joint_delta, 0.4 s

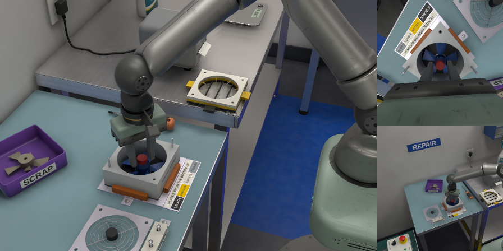R joints 12 40 52 96 -35 62 -88, 530 220 856, 0 0 -100, 66 75 0, 35. Torso joints 397. Base. Camera 191 894 1586, 24 -72 -65, -95 -32 0

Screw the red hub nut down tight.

R442461402501575468843465
